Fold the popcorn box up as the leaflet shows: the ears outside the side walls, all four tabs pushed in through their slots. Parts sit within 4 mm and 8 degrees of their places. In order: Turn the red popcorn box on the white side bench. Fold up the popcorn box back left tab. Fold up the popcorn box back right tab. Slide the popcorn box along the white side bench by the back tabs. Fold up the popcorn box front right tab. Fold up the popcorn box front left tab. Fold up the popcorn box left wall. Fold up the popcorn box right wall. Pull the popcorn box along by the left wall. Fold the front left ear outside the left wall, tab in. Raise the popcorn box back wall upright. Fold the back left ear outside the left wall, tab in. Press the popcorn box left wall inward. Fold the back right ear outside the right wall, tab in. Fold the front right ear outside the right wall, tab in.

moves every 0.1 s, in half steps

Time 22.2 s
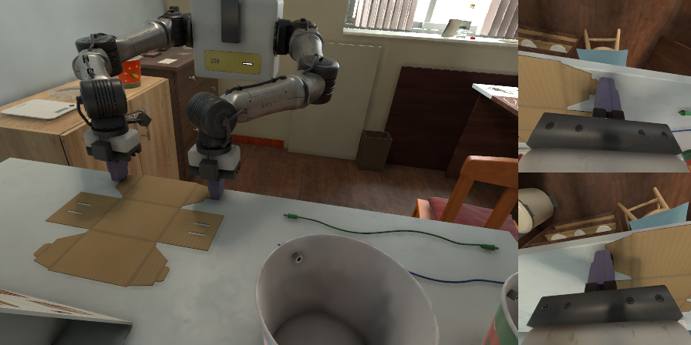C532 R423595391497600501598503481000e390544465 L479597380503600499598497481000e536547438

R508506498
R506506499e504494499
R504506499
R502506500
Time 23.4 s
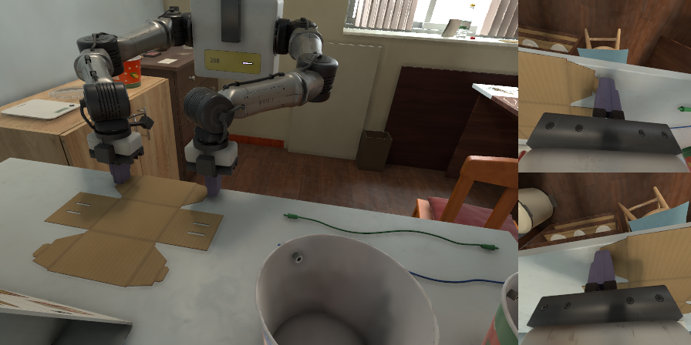C532 R424596391497600500598503480000e391544465 L478594380503600499598497481000e534545438

L485500505
L489502504
L493506503
L493508503
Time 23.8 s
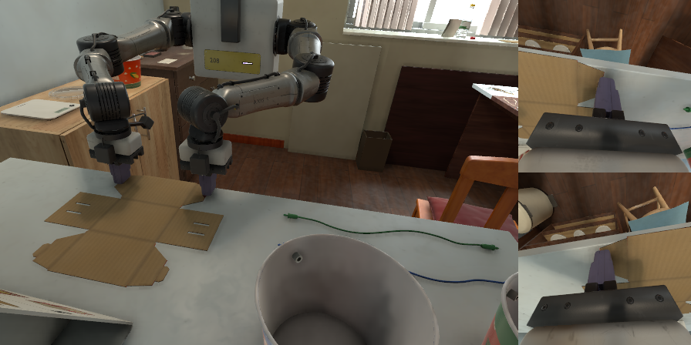C532 R424596391497600500598503481000e391544465 L475595381502600499598498480000e532546438

L493506503
R502504502 L494506503
R502496502 L496506501
R502488502 L498506500
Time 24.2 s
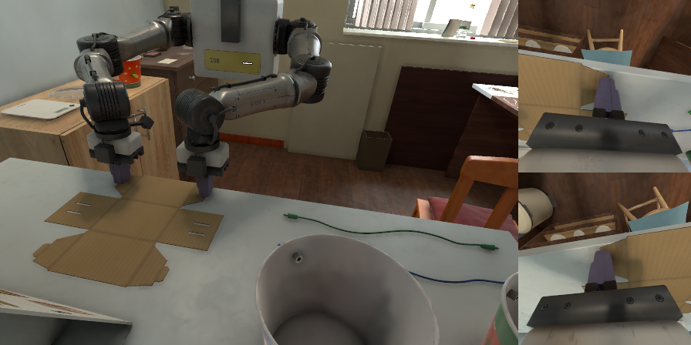C532 R424596391497600500598503481000e391544465 L473596381502600499598498481000e531546439

R496480503 L500504500
R488480502
R478488504
R473498505
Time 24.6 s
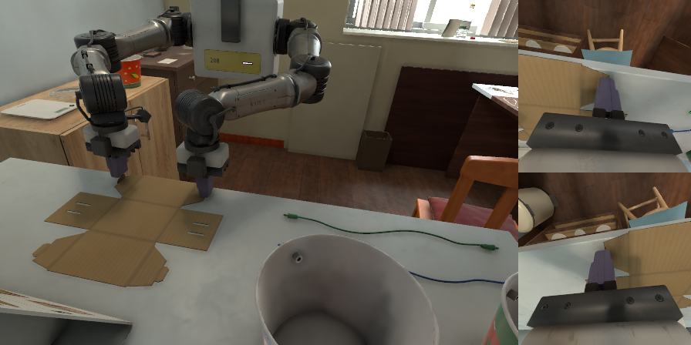C532 R422592392497600500598503481000e389542466 L473596381502600499598498480000e531546439

R480500504
hold
hold
hold
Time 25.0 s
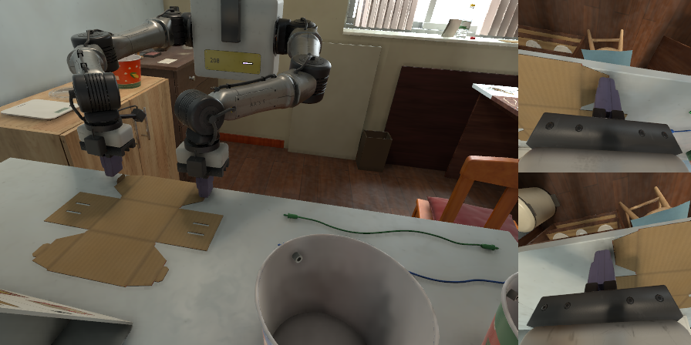C532 R420592392497600500598503481000e387542466 L473596381502600499598498480000e531546439

hold
hold
L502496502
L504486501
L506480499
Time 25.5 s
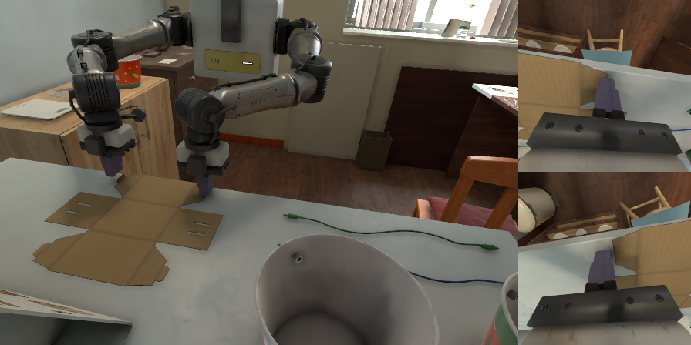C532 R420593392497600500598503481000e387542466 L474595381502600499598498480000e531546438

R500500500 L509480496
L519488494
L527496495
L520500498
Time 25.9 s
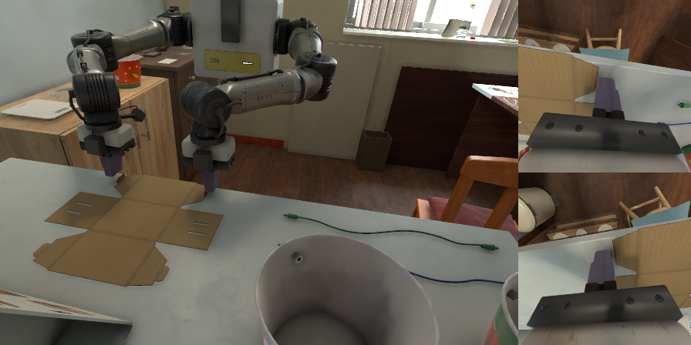C532 R419592392497600500598503481000e387542466 L478592380502600499598498480000e535544438

hold
hold
hold
R498516500 L500516500
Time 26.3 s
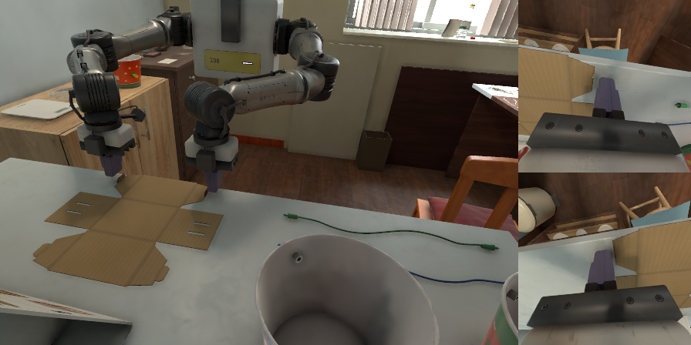C532 R419592392497600500598503481000e387542466 L478592380502600499598498480000e535545438

R500528498 L500528500
R508522498 L490522502
R514508497 L484508503500500498500
R510502498 L489502504
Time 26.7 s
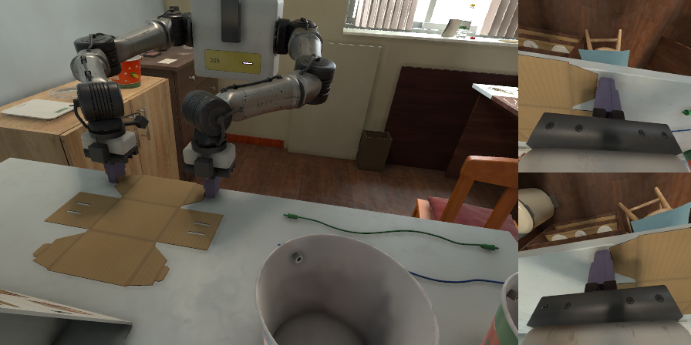C532 R421597392497600500598503481000e389545466 L477596381503600500598497480000e533547439

R505500505 L497500507
R508500523 L503502524
R510500541 L506502542e543500500
R513500557 L509500557
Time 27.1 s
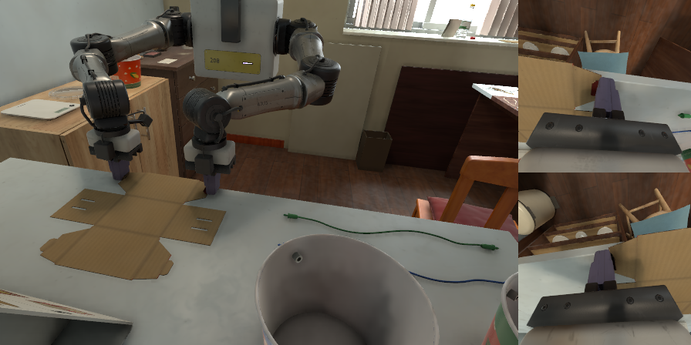C532 R422597396497600500598503481000e384545468 L477596385503600499598497481000e538547439

R515500568e448498524 L513500569
R514500573e452496524 L514500573
R514502571e456500525 L516502570
R512500563 L514502562
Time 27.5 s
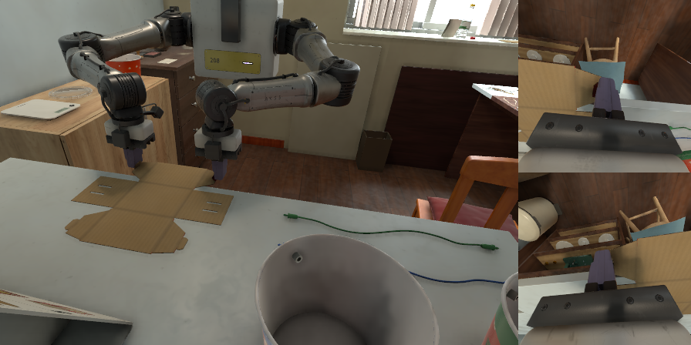C532 R425597411497600500598503481000e374545473 L480596401503600499598497481000e550548440

R510500553502498500500 L512500553502498500500
R507500535 L506498533
R501500518 L505500515
R491498508 L511498504
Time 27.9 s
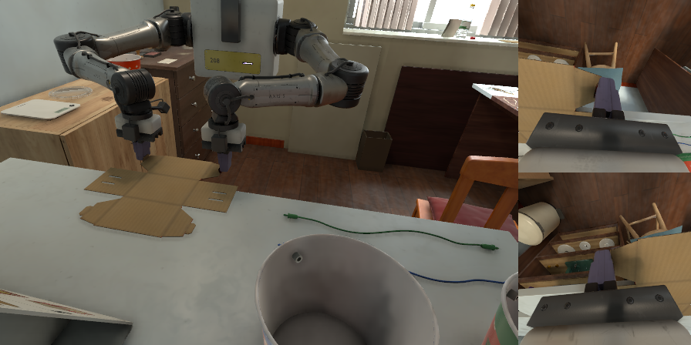C532 R427597419497600500598503482000e369545476 L482596409503600499598497481000e555549441

R482494499500500500500 L517496493
R474484470494500501500 L513484463494500501500
R472474438486500503500 L503474432486500503500
R474478419482500503500 L494478416482502503500
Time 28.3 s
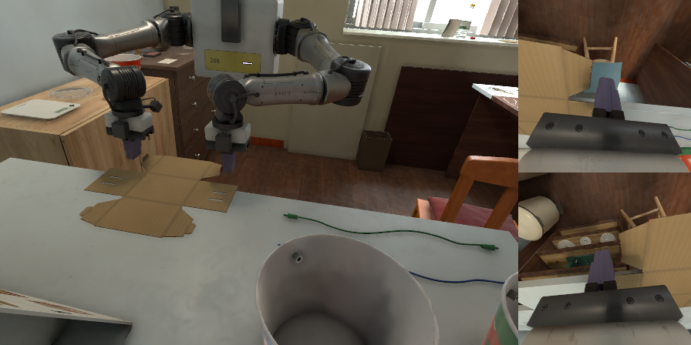C532 R422594413496600496598503481000e369544476 L484593401502600495598497482000e556547441

R477488415478500504500e525488483 L487490413478502504500e470486492
R481496414476500505500e529490480 L483496414477500506500e466486492
R481498412474498505500 L485498409474500505500
R482496408471498506500 L484496407471502506500
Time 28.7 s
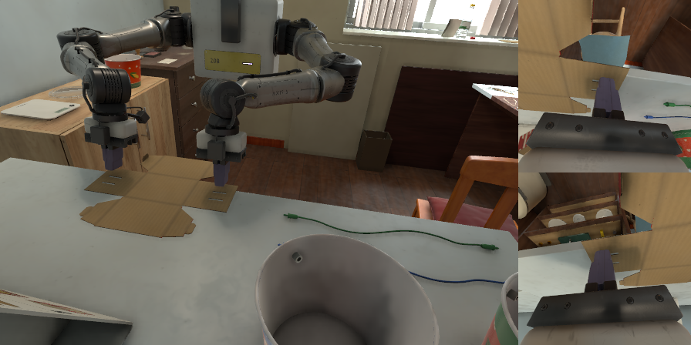C532 R417592394493598479598503481000e375542472 L481592381499598478598497481000e548545439

R482496406469500506500 L480496406471502506500
R482498408469500506500 L480498408471500506500
R482500408469498506500 L481500410467500506500
R483502410467498506500e547506481 L483504410465502507500
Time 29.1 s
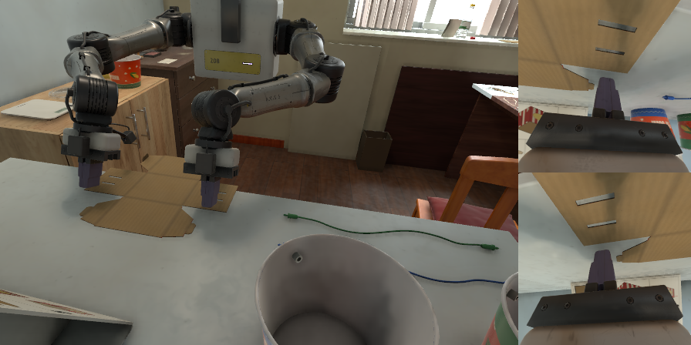C532 R413591373490590458598502481000e385544467 L477591361495590457598497481000e538546438

R484506418467500506500 L484508418467502506500
R490504449479500506500 L490506449478500504500
R497504484
hold
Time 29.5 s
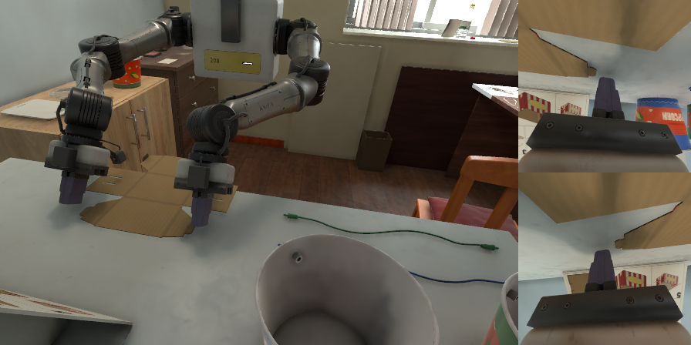C532 R411592362487582445598503481000e392545465 L475592350492582444598497481000e530548439

R500502500498500500500
hold
L500502498
R503506495 L498506492
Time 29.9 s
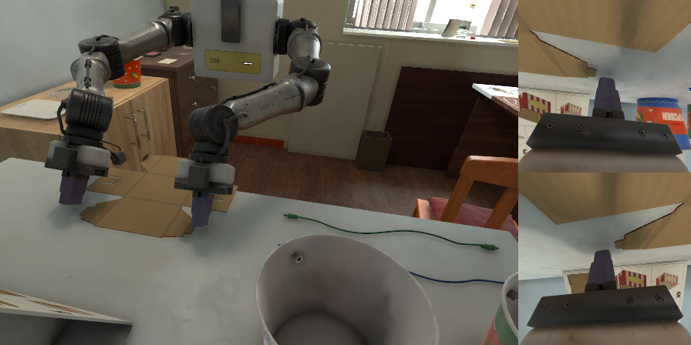C532 R411592362487582444598503481000e392546465 L475592350492582444598497481000e531548439

R504512491500502498500 L500510490498502500500
R503512493 L500512492
R500510498 L501512496
R500506500 L498506500
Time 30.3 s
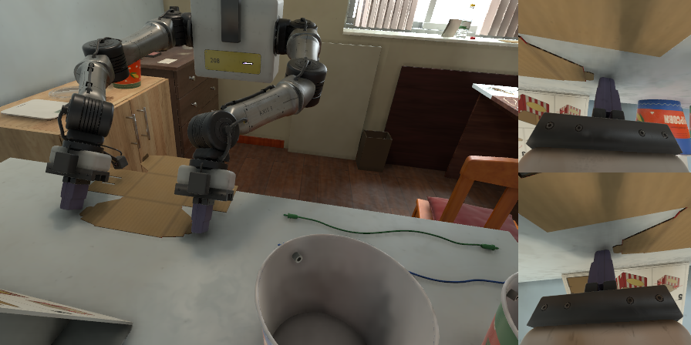C532 R411594361487582444598502480000e394547464 L475594348491582443598497481000e529549439

hold
hold
R504504499 L494504501
R510502498 L488502502
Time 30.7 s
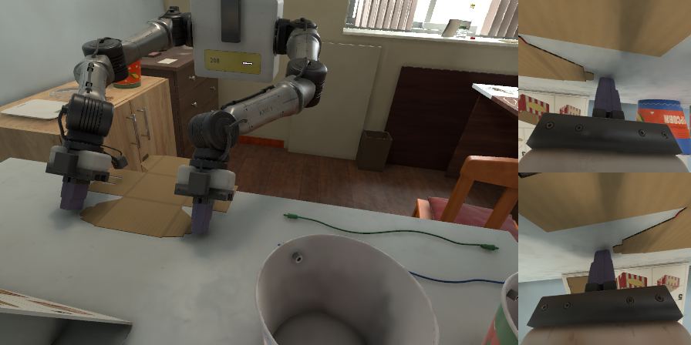C532 R411594361487582444598502480000e394547464 L475594348491582443598497481000e529549439

R514502497 L486502503
R516500497 L488502502
R509498496
R506494497
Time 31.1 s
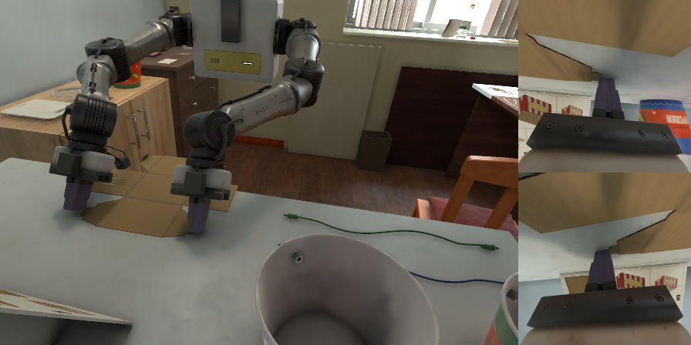C532 R413594360486582444598503480000e396547464 L474594348492582443598497481000e527549439

R508490498
R510488500
R512492500
R514496497
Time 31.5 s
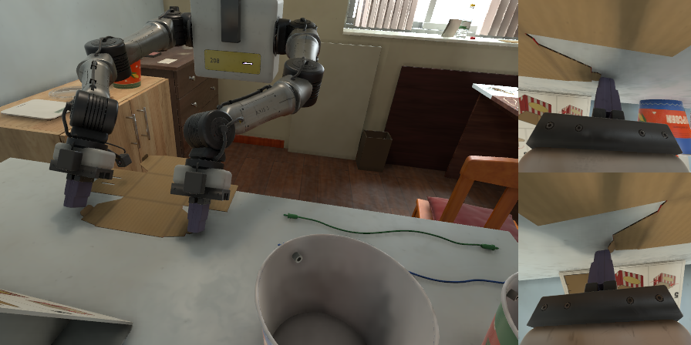C532 R414592360486582444598503480000e397546464 L474594348492582443598497481000e527549439

R516500497
R516502497
R512508498
R508510498
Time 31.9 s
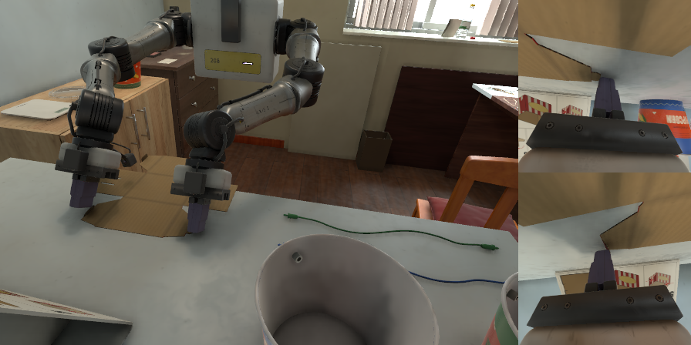C532 R418592359487582444598502481000e399546463 L474594348491582443598497481000e527549439

R504510501
R504506501
R504506499
R502506500
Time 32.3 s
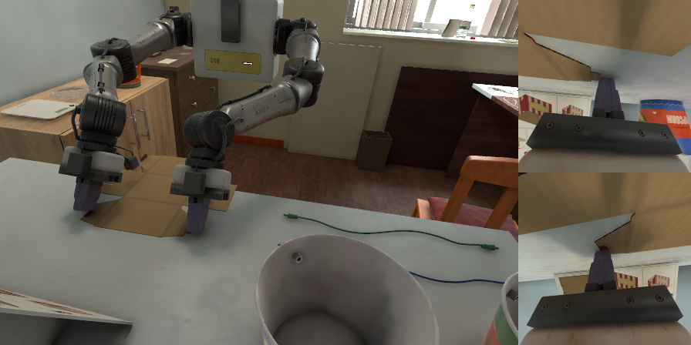C532 R418594359487582444598502480000e401547463 L474594348491582443598497481000e527549439

L494502503
L491502504
L491498504
L491496504
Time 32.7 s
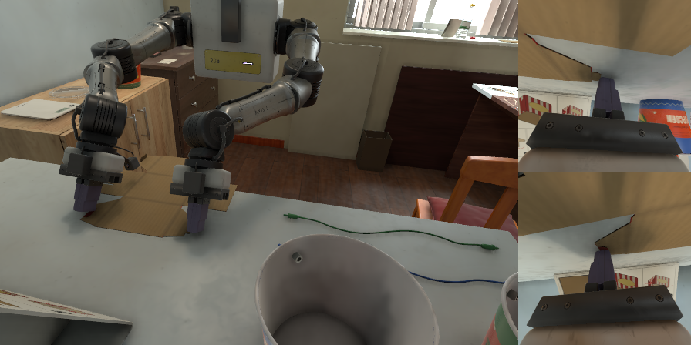C532 R419594359487582444598502480000e401547463 L473594348492582443598496481000e527549439

L490490502
L490488502
L489490504
L485494505
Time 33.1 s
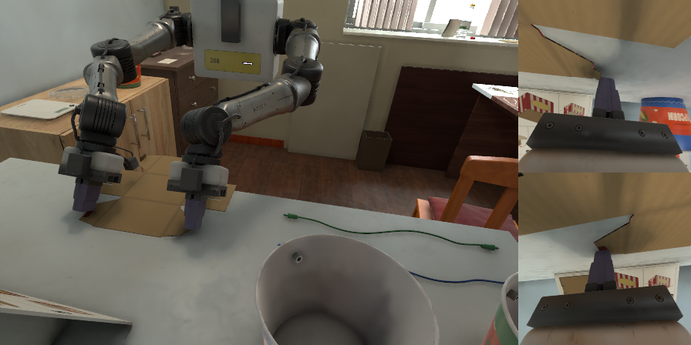C532 R418594359487582444598503480000e401547463 L472592348492582443598497481000e526548439

L485498505
L487504505
L491506504
L493506503
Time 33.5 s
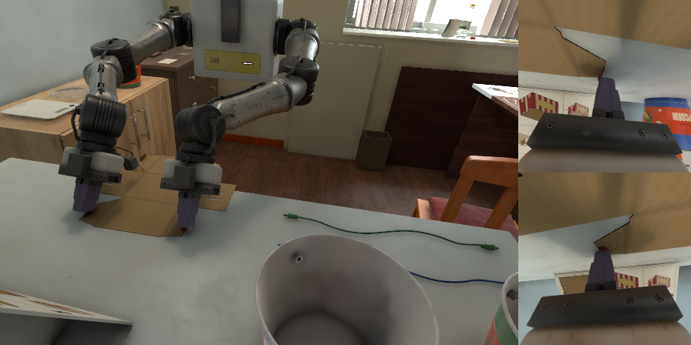C532 R418594359487582444598503480000e401547463 L469592349491582443598497480000e524548439

L493508503
L494508501
R502496502 L496506501
R502486502 L498506502
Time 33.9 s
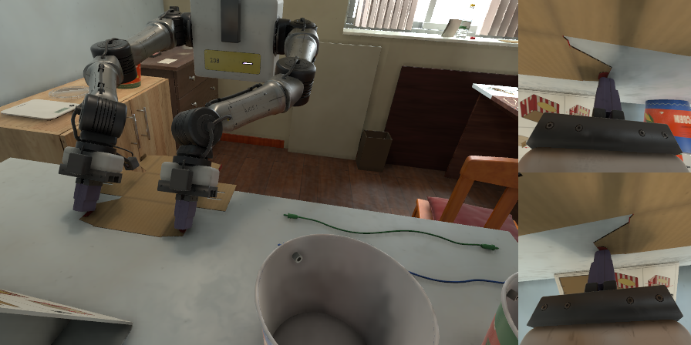C532 R418594359487582444598502480000e401547463 L468594349491582443598497481000e522549440

R496480501
R488480502
R479490506
R473496507
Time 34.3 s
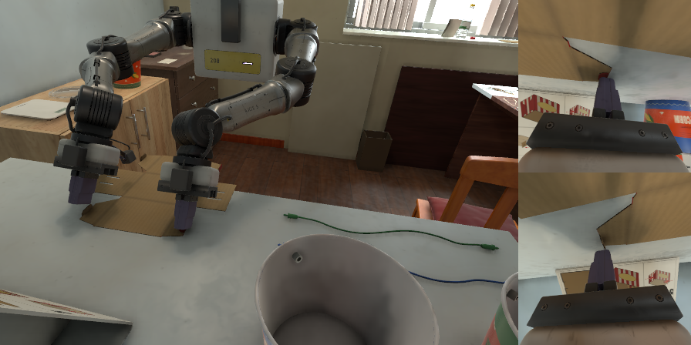C532 R417590359487582444598502480000e398545463 L468594349491582443598497481000e522549440

R481500506
hold
R500502500
hold
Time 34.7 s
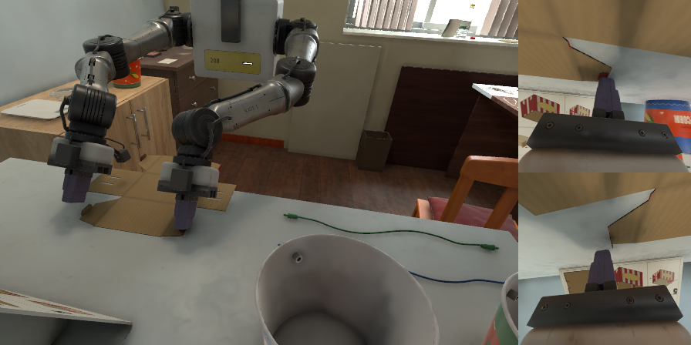C532 R414590360487582444598502480000e396545464 L468594349491582443598497481000e522549440

hold
L500502500
L500494500
L502486500e506486499
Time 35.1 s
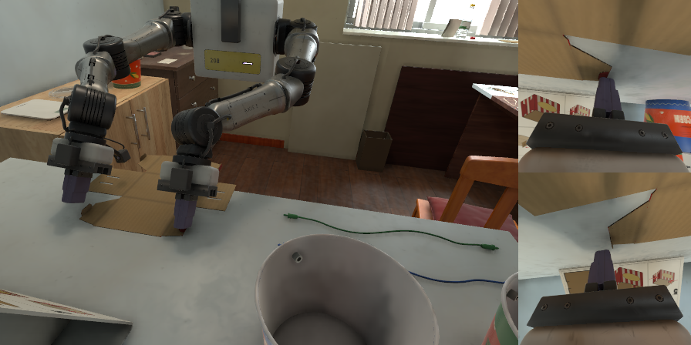C532 R414590360487582444598502480000e396545464 L467593350491582443598497480000e522549440

L506480499
L512480498
L522488496
L527496495
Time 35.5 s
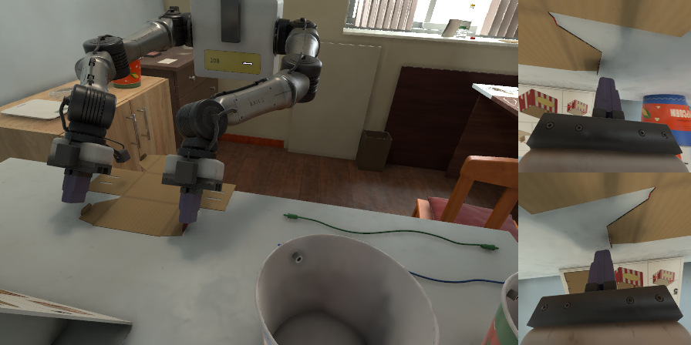C532 R414590360487582444598502480000e396545464 L471590349491582443598497481000e525546439

L520500496
hold
hold
hold
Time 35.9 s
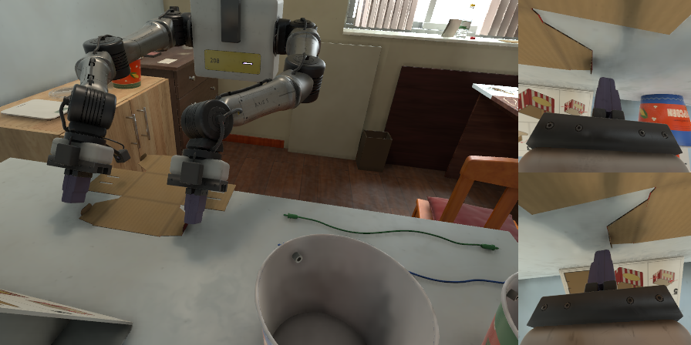C532 R414590360487582444598502480000e396545464 L472590348491582443598497480000e527546439

R490500514512498498500 L510500510512498498500
R481500526524498495500 L521500523524498495500
R475500531526498495500 L524500528527498495500
R478502535527500495500e491486504 L526502530527498495500
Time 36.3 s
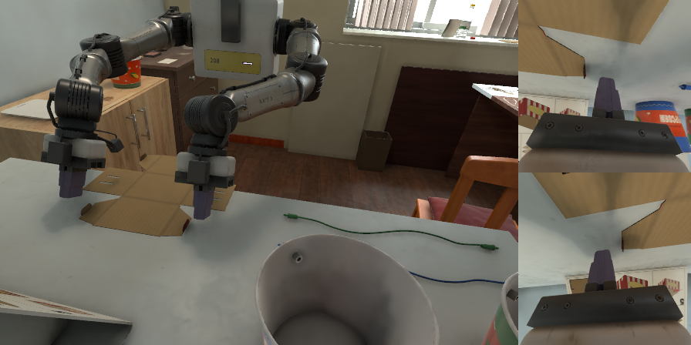C532 R410590366490590458598502482000e394544464 L477590353494590457598497482000e528545439

R479504541529500494500 L530504531527498495500
R482504544527500495500 L531506535527500495500
R483508548527500495500 L534508538529500494500
R485510552528500497500 L533510543529498494500
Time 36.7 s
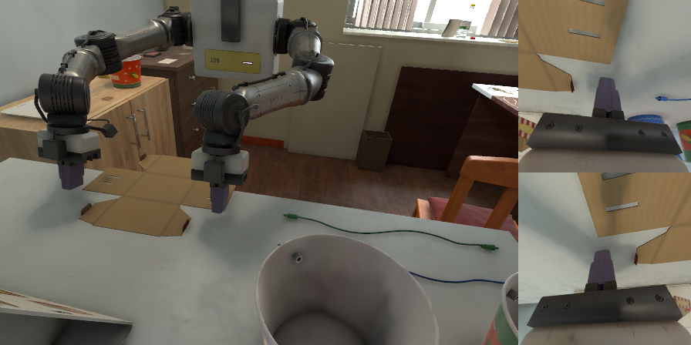C532 R406591376494597478598502483000e390543465 L484591361498597477598497482000e532544438

R489512561530502496500 L531512553527498495500
R495514568529502494500 L531514563527500495500e547504499
R499516567526500495500 L528516562526500495500
R501518557520500496500e465506519 L520518553520500496500
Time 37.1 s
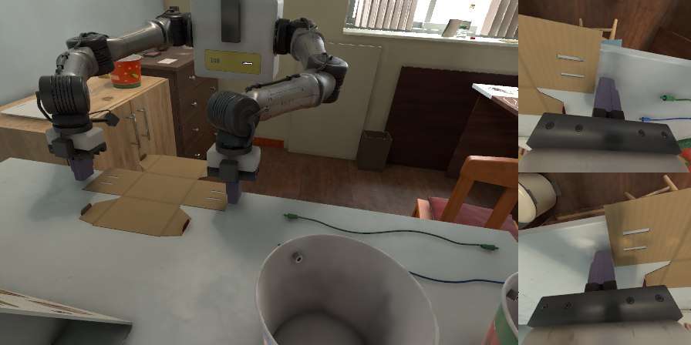C532 R405594390497600497598503483000e382544468 L490594374502600496598497482000e541546438

R501520536 L511520535512498498500
R503520518 L501518516
R507512505 L493512507
R510504498 L491504504
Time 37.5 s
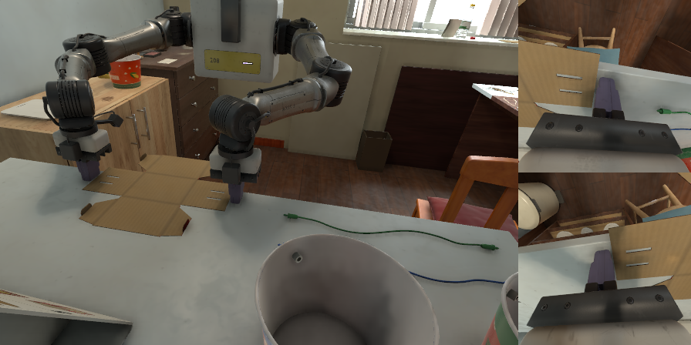C532 R405597393497600500598503482000e379546470 L490597378503600499598497482000e544548439

R514504497 L488504502
R514504499 L486504503
R512504500 L491504504
L491502504
R510500500 L491500504
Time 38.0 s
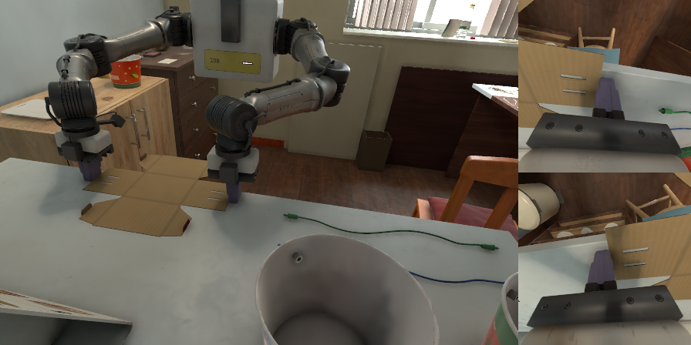C532 R406597393497600500598503482000e380546470 L489597378503600499598496482000e542548439

R510494500 L491494504
R510486500 L491486504
R512478498 L490478502
R515470495 L486470501
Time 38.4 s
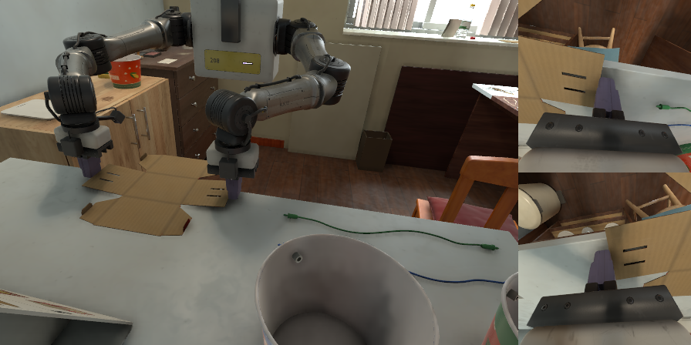C532 R406594393496600500598504482000e380544470 L489594378504600499598496482000e542547439

R517464495 L482464503
R522460496 L479462506
R526464497 L477464506
R526472497 L476472505
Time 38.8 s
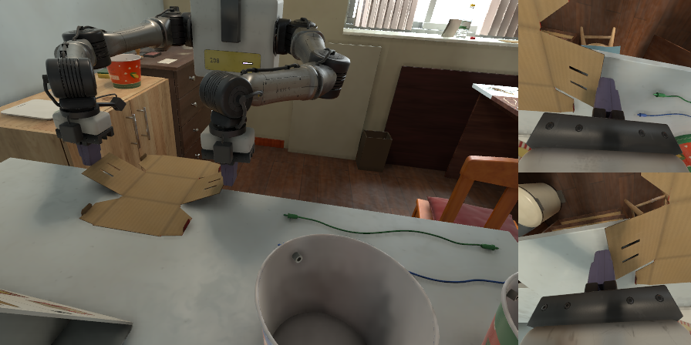C532 R409585393496600500598504482000e381541469 L486585378504600499598496483000e541543438

R522482498 L481480506
R500496502 L500496502
R481512506 L522512498
R471536506 L532536496
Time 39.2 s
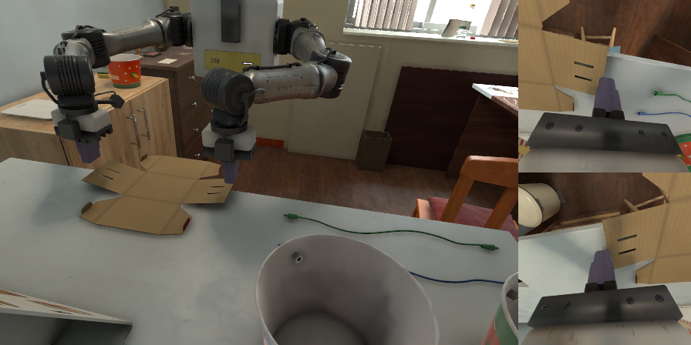C532 R407586393497600500598503482000e380540469 L488586378503600500598497482000e542542438

R474552503e487520509 L526552495e519520502
R486554501e495522505 L514554497
R498542500e502518500 L502542500
R502522500 L498524500
